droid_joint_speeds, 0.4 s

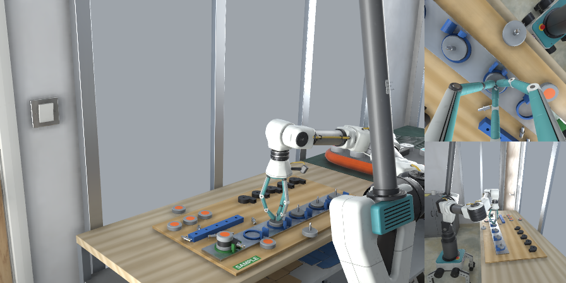R joints 108 44 -80 128 103 -98 -22, 505 -107 51, -1 1 -100, -31 95 1, 4, tips 0 -7 200, 7 5 200, -8 5 199. Torso joints 193. Base. Camera -555 967 742, 77 -58 -28, -60 -80 1

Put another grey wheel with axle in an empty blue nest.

[0.00, 0.00, 0.00, 0.00, 0.00, 0.00, 0.00, 0.96, 0.000, -0.023, 0.007, 0.027, 0.017, 0.011, -0.026, 0.014, 0.011, 0.000, 0.000, 0.000, 0.000]
